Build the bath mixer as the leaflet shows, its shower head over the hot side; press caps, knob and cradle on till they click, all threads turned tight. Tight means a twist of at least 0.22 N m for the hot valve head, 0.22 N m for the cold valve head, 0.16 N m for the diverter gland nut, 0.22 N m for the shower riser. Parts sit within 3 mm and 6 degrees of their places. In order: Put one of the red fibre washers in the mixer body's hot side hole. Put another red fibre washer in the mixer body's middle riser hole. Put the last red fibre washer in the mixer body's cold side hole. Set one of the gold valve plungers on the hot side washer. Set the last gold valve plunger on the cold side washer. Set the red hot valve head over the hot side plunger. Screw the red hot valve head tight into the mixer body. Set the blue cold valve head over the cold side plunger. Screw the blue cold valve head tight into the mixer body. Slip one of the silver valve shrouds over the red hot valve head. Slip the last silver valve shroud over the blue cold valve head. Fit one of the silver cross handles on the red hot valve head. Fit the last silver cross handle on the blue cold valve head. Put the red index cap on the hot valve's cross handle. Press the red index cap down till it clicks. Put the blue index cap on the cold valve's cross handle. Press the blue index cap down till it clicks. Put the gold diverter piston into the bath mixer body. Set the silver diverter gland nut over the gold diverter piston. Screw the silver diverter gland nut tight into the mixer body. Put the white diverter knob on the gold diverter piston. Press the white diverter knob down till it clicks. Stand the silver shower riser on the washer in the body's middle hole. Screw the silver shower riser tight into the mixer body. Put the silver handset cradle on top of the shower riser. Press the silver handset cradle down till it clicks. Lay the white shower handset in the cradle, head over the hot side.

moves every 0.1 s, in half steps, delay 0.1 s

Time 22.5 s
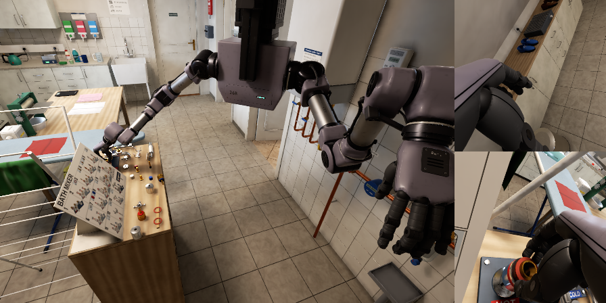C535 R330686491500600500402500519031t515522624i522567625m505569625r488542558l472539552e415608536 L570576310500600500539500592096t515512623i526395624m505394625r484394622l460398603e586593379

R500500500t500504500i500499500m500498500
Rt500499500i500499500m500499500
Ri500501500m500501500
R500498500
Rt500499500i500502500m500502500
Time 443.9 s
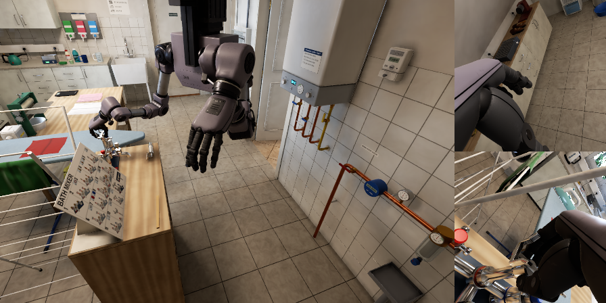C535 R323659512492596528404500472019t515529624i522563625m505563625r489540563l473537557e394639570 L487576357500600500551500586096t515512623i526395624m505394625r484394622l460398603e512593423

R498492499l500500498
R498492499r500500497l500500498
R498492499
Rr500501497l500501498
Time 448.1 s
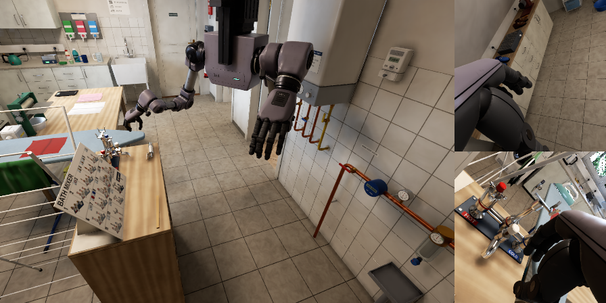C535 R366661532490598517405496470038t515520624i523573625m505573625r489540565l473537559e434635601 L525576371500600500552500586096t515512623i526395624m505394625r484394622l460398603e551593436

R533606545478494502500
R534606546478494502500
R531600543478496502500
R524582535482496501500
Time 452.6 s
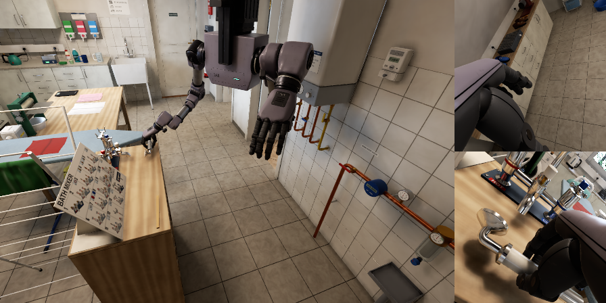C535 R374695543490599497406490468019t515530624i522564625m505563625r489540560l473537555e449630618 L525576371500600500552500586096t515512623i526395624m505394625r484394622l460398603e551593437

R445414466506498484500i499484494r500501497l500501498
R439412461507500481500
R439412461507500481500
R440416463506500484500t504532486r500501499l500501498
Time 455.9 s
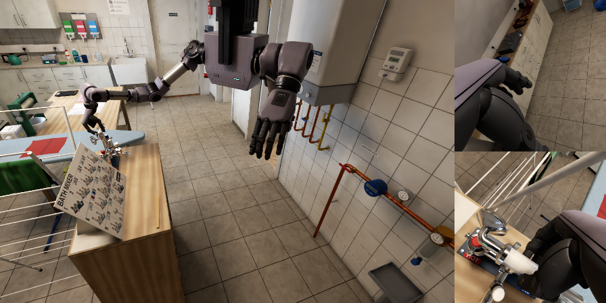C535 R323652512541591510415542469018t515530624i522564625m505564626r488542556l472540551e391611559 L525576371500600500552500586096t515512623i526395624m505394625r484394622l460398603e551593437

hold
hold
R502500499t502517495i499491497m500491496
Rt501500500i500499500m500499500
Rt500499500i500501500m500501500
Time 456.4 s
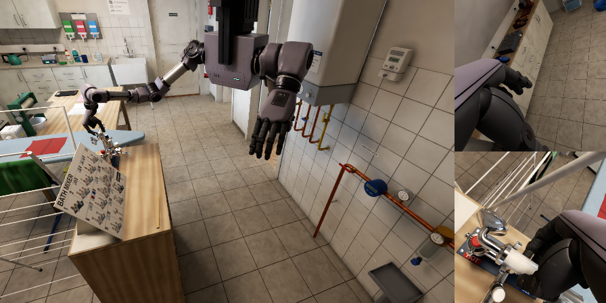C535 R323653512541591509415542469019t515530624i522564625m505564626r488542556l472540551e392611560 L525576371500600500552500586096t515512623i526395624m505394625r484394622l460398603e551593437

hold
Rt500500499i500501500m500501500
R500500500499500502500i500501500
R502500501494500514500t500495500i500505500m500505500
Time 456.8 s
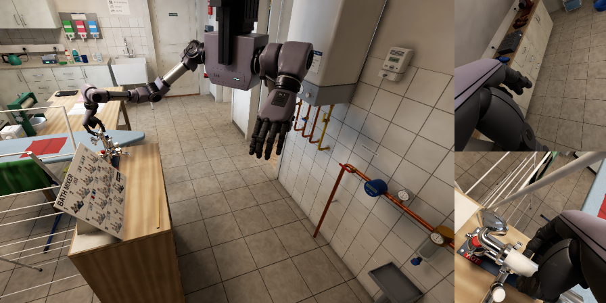C535 R323653511541591509415542469023t515528624i522566625m505566626r488542556l472540551e392611560 L525576371500600500552500586096t515512623i526395624m505394625r484394622l460398603e551593437

R503500503488500530500t500493500i501507500m500507499r500498505l500499504
R507500504483500549500t500494501i500505500m500505499r500499505
R510498506478500562500t500498501i500501500r500499505l500499504
R514500504476500569500r500499506l500499505
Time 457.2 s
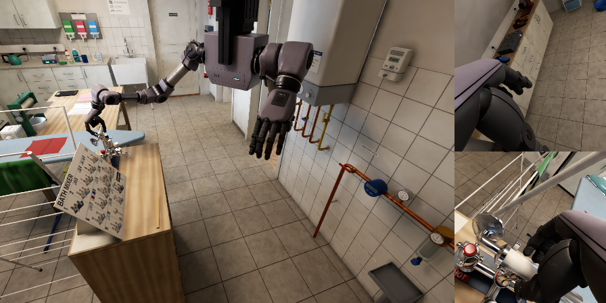C535 R323653512515599500407515466035t515521624i523572625m505572625r488541560l473539554e396617572 L525576371500600500552500586096t515512623i526395624m505394625r484394622l460398603e551593437

R514502504476500569500m500499500
R511504503475500567500t500501500r500499504l500499504
R512504505475500567500
R509504502480500554500
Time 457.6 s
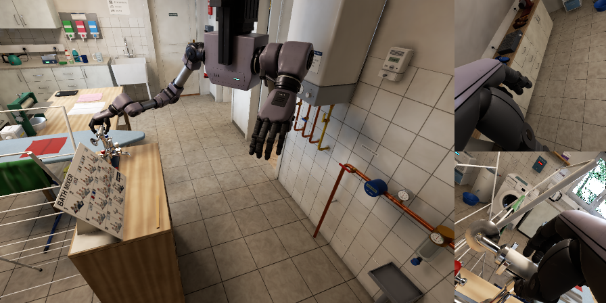C535 R324652512467593484413463468034t515522625i523571625m505571625r489540565l473538559e409626591 L525576371500600500552500586096t515512623i526395624m505394625r484394622l460398603e551593437

R508506500488498537500
R502506499493498519500
R500504500
hold
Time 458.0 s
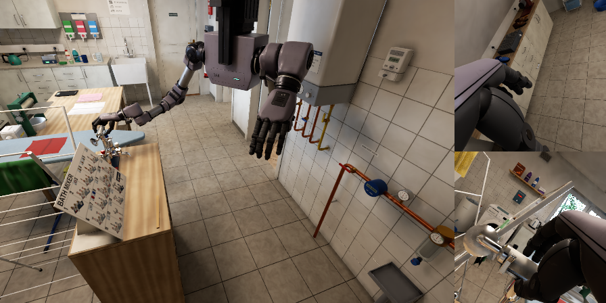C535 R324653512447582476423442471033t515522625i523571625m505571625r489540566l473538560e417630596 L525576371500600500552500586096t515512623i526395624m505394625r484394622l460398603e551593437

hold
hold
Rt500503500i500499500m500499500
Rt500506500i500495500m500495500
Rt500501500
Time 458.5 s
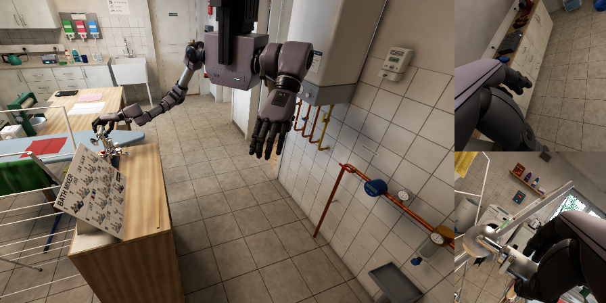C535 R324653512447582476423442472031t515524625i523570625m505569625r489540566l473538560e417630596 L525576371500600500552500586096t515512623i526395624m505394625r484394622l460398603e551593437

Ri500495500m500495500
Ri500495500m500495500
Ri500495500m500495500
Rt500503500i500499500m500499500
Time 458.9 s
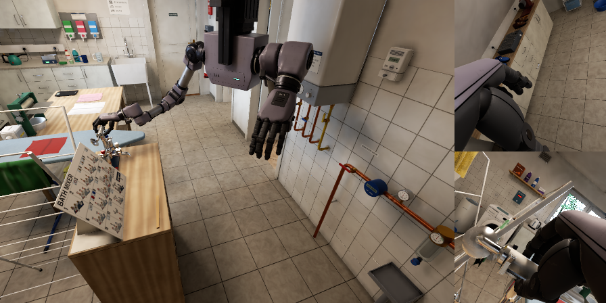C535 R324653512447582476423442472027t515523625i522565626m505564625r489540566l473538560e417630596 L525576371500600500552500586096t515512623i526395624m505394625r484394622l460398603e551593437

Rt500507499i500498499m500499499r500500499l500500499
Rt501513497i500496498m500497498r500500497l500500498
Rt501516496i500494498m500494497l500500497
Rr500500497
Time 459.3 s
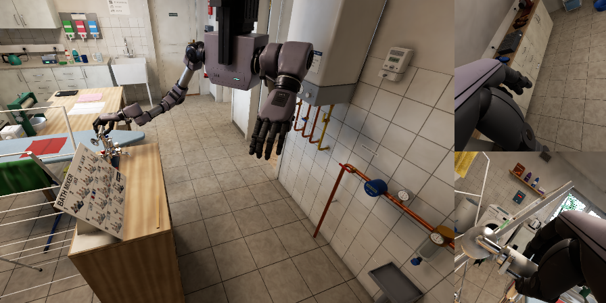C535 R324653512448582476423443472023t515526624i522564625m505564625r489540564l473538558e417630596 L525576371500600500552500586096t515512623i526395624m505394625r484394622l460398603e551593437

R500500500501500502500t501515496i499493498m500493498r500500497l500500498
R498500501502500499500l500500498
R496496501505500488500r500500497l500500498
R494494500509502473500r500501497l500500498
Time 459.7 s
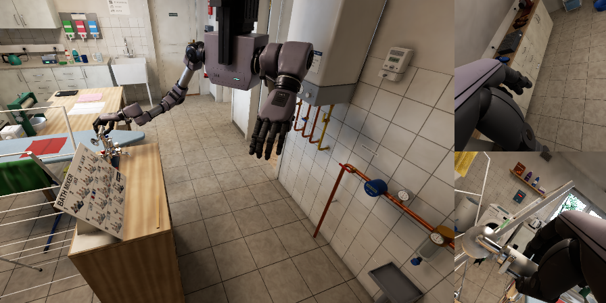C535 R324653512449583477422444471022t515527624i522564625m505563625r489540561l473538555e417630596 L525576371500600500552500586096t515512623i526395624m505394625r484394622l460398603e551593437

R491494498515502458500
R491494496518500447500t502513497i499493498r500501498l500501498
R490494494521498442500
R490496494520498440500r500501498l500501498
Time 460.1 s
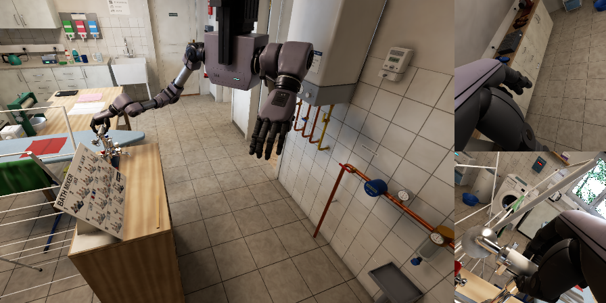C535 R323653512478597487409474467020t515528624i522563625m505563625r488541558l473538553e409626591 L525576371500600500552500586096t515512623i526395624m505394625r484394622l460398603e551593437

R491498496520500440500
R491498496520500440500
R491500496521500442500m500494497r500501499l500501499
R491500496519500443500
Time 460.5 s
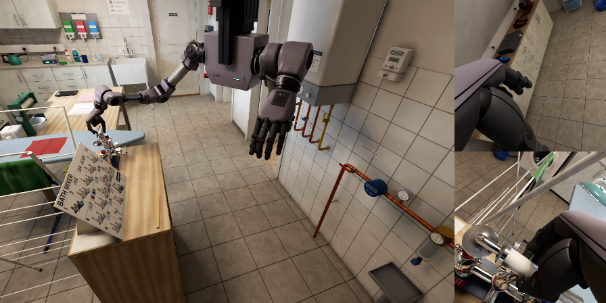C535 R323653512520598502408520466020t515528624i522563625m505563625r488542556l473539552e397619576 L525576371500600500552500586096t515512623i526395624m505394625r484394622l460398603e551593437

R495500495517500451500
R497500497514500467500
R497506497508500483500
R495508497
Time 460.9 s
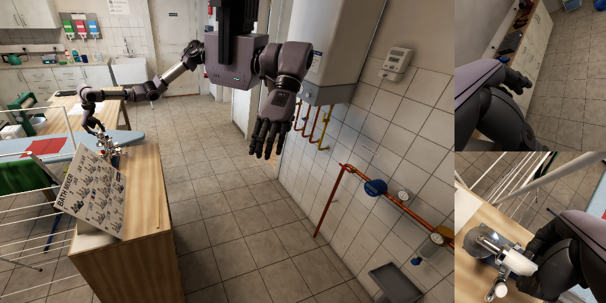C535 R323653511550586512419551470020t515528624i522564625m505563625r488543555l472540551e390608555 L525576371500600500552500586096t515512623i526395624m505394625r484394622l460398603e551593437

R496506499
hold
hold
R500502500498502509500
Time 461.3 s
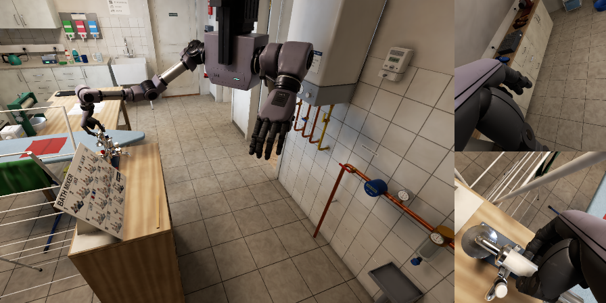C535 R323653511550586512420551470020t515527624i522562625m505562624r488543555l472540551e389606552 L525576371500600500552500586096t515512623i526395624m505394625r484394622l460398603e551593437

R501502502496502514500
R501502502495500512500
hold
hold
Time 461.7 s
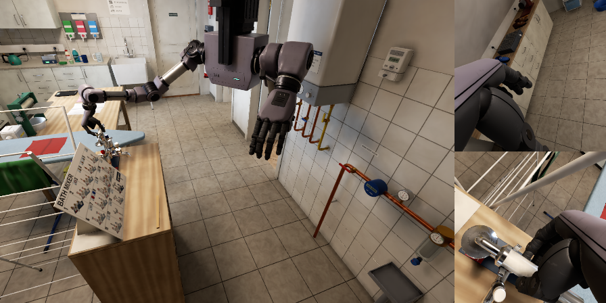C535 R322653511544589510416545469020t515527624i522562625m505562624r488543555l472540551e391609556 L525576371500600500552500586096t515512623i526395624m505394625r484394622l460398603e551593437

Rt501511497i500496499m500497499
Rt500504500i500499500m500499500
Rt500499500i500501500m500501500
hold
Ri500501500m500501500
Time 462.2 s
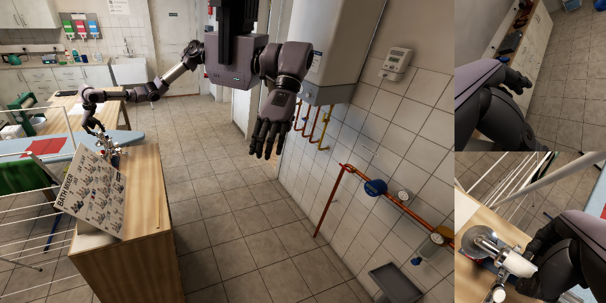C535 R322653511544589510416545469023t515524625i522563625m505562624r488543555l472540551e391609557 L525576371500600500552500586096t515512623i526395624m505394625r484394622l460398603e551593437

Rt500500499i500502500m500502500
Rt500498500i500503500m500504500
Rt500496499i501506500m500506500r500499503l500499502
Rt501497500m500506501r500499505l500499504
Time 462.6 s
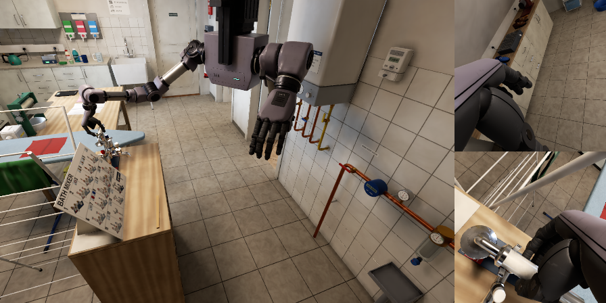C535 R322654511544589510416545469028t514523624i522566625m505566624r488542556l472539551e391610557 L525576371500600500552500586096t515512623i526395624m505394625r484394622l460398603e551593437

Rt501499500i500504501r500499505l500498506
Rt500501501i500502501r500499506l500499505
Rt500502500m500501500r500499505l500499504
Ri500501500r500499505
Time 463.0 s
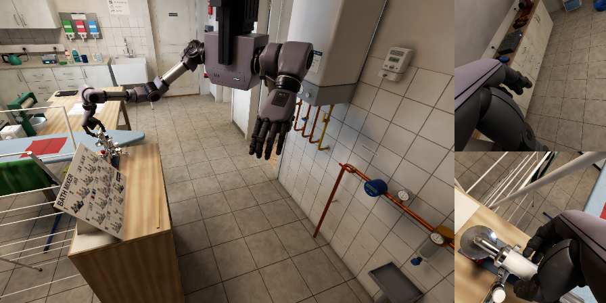C535 R322654511544589510416545469033t515522625i523570626m505570625r489541562l473538557e391609557 L525576371500600500552500586096t515512623i526395624m505394625r484394622l460398603e551593437

Rl500500502
hold
Rt500498500i500502500m500502500
R500498500t500495500i500505500m500505500
Rt500491500i501508500m500509500
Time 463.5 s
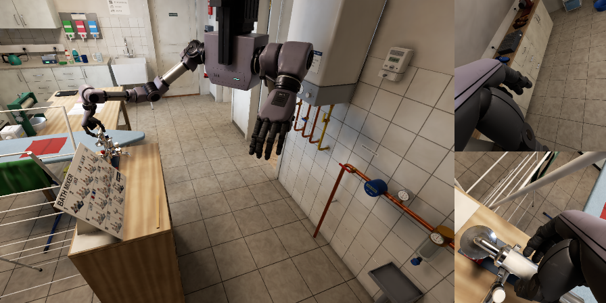C535 R322653511544589510416545469036t515521624i523573626m505572625r489540566l473538560e391609557 L525576371500600500552500586096t515512623i526395624m505394625r484394622l460398603e551593437

R500498500t500489500i501510500m500511500
Rt500491500i501509500m500509500
Rt500494500
R500496500
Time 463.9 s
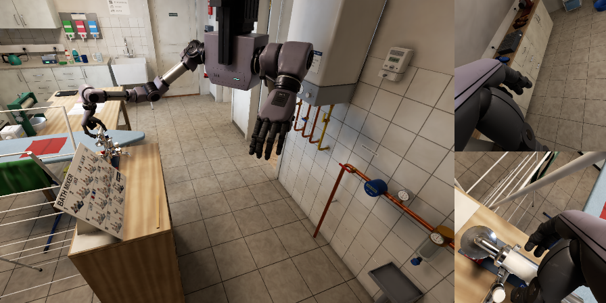C535 R322653511544589510416545469058t515510624i524583626m505584625r489540566l473538560e391609557 L525576371500600500552500586096t515512623i526395624m505394625r484394622l460398603e551593437

R500478500
R502458501
R516446506
R537446512
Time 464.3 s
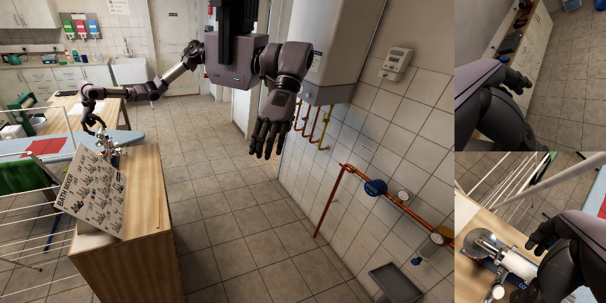C535 R324646512544589510416544469060t515509624i524584626m505584625r489540566l473538560e390609559 L525576371500600500552500586096t515512623i526395624m505394625r484394622l460398603e551593437

R555454520
R565462523
R569470524
R569472524
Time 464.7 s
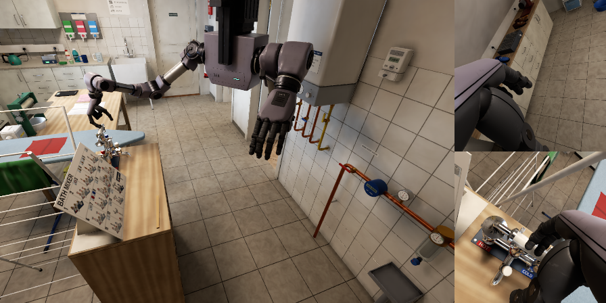C535 R336637516543590510416544469060t515509624i524584626m505584625r489540566l473538560e390612574 L525576371500600500552500586096t515512623i526395624m505394625r484394622l460398603e551593437

R560476520
R546482516
R525490507
hold
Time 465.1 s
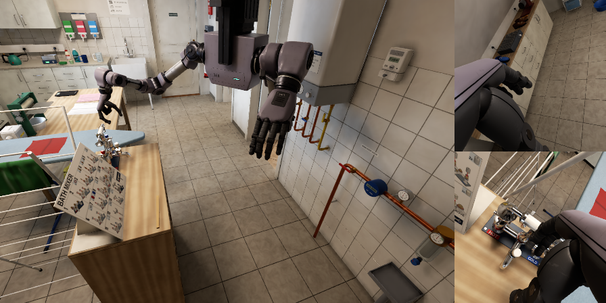C535 R346634519543590510416544469060t515509624i524584626m505584625r489540566l473538560e390609586 L525576371500600500552500586096t515512623i526395624m505394625r484394622l460398603e551593437

hold
hold
hold
hold
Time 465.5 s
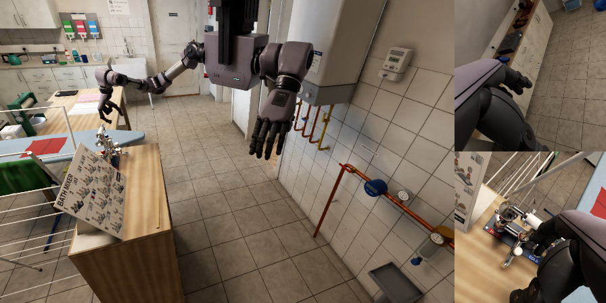C535 R346633519544589510416545469060t515509624i524584626m505584625r489540566l473538560e390609586 L525576371500600500552500586096t515512623i526395624m505394625r484394622l460398603e551593437

hold
hold
hold
hold
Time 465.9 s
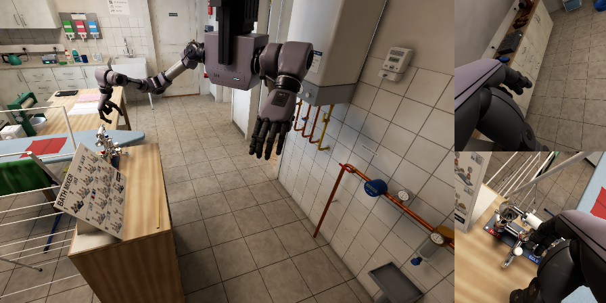C535 R346634519544589510416545469060t515509624i524584626m505584625r489540566l473538560e390609586 L525576371500600500552500586096t515512623i526395624m505394625r484394622l460398603e551593437

hold
hold
hold
hold
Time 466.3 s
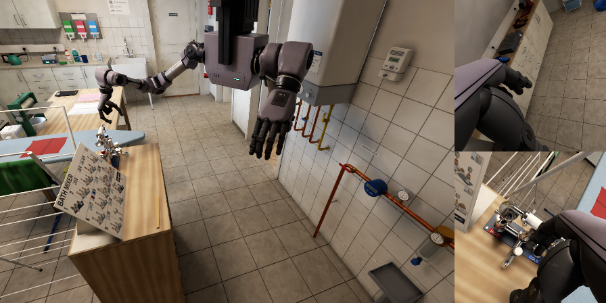C535 R346634519544589510416545469060t515509624i524584626m505584625r489540566l473538560e390609586 L525576371500600500552500586096t515512623i526395624m505394625r484394622l460398603e551593437

done
